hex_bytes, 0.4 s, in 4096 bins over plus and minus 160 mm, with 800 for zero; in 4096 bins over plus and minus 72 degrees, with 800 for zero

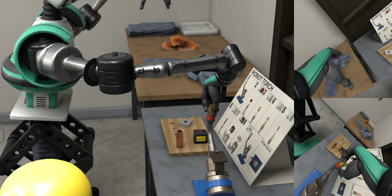R 192 528 1194, -1 100 -2, -23 1 97, 26, tips 14 26 124, 24 67 125, 6 67 125, -10 40 66, -21 39 59. L 29 314 1856, 0 100 0, -100 0 -9, 96, tips 15 12 123, 21 -106 124, 4 -106 125, -13 -107 122, -28 -104 102. Base. Camera 777, -1 38 93, 100 2 0

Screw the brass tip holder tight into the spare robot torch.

8058077FD7F67FE773B9B800800800800800800800800800800800800800800800800800800800800800000800800800800800800800800800800800800800800800800800800
